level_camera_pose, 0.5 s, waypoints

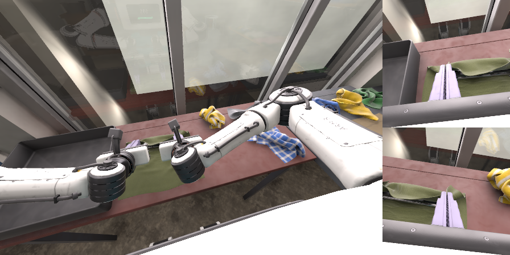R -58 426 325, -20 60 77, 97 0 25, 2. L -219 425 288, -20 61 77, 97 0 25, 2. Base. Head -14 49. Camera 1277, 0 75 66, 100 0 0
R485606331480560577597500525002 L445606322480561577597500525002 B500500500 E500500

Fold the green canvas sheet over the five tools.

R486608331480558579597500525000 L445607321480558579597500525000
